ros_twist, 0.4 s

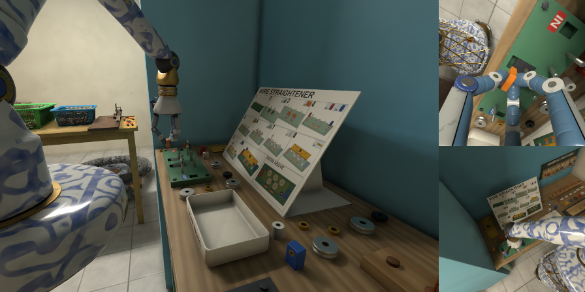R 348 351 90, -5 0 -100, 100 -1 -5, 6, tips 0 -14 146, 6 6 144, -7 6 144. Base. Camera 281 -360 280, 32 90 -29, 94 -33 1

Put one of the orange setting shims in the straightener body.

twist: {linear: {x: -0.001, y: -0.003, z: -0.009}, angular: {x: -0.03, y: 0.03, z: -0.01}}
gripper: {position: 0.000}
thumb: {thumb_x: 0.000, thumb_y: 0.000, thumb_z: 0.000}
index: {index_x: 0.000, index_y: 0.000, index_z: 0.000}
middle: {middle_x: 0.000, middle_y: 0.000, middle_z: 0.000}
cmd_vel: {linear: {x: 0.000, y: 0.000}, angular: {z: 0.000}}
